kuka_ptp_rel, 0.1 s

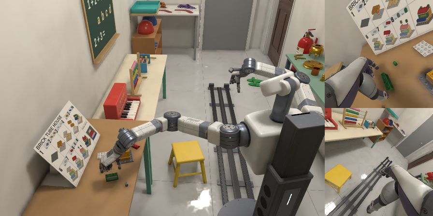R joints 101 22 -74 98 -113 98 -109, 563 -25 234, 0 0 -100, 100 0 0, 96, tips 15 -12 123, 21 106 124, 4 106 125, -13 107 122, -28 104 102. L joints 77 38 85 92 -59 -73 -36, 150 811 79, 0 -1 -100, 5 -100 1, 51, tips 15 -2 125, 15 -92 125, 7 -44 74, -10 -40 66, -21 -39 59. Torso joints 500. Base. Camera -811 693 1076, 82 -14 -56, -18 -98 -2

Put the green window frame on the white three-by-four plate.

L: PTP_REL {A1 -0.20, A2 -0.01, A3 0.42, A4 -0.09, A5 0.19, A6 0.29, A7 -0.05}
L: GRIP(51.0)
